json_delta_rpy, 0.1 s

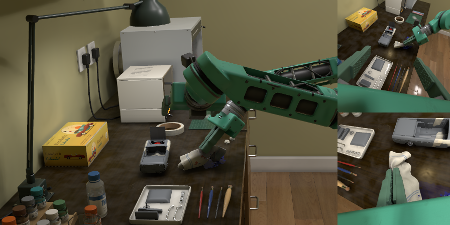R 428 -97 53, 62 37 -69, 51 -86 0, 2. L 422 143 252, 28 -81 -51, -96 -26 -12, 104. Base. Camera 258 1302 606, 17 -94 -29, -98 -16 -7

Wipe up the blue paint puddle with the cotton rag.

{"right": {"position": {"x": -7.1, "y": 13.4, "z": 6.3}, "rotation": {"roll": 0.0, "pitch": -0.2, "yaw": 1.9}, "grip": 0.05}}
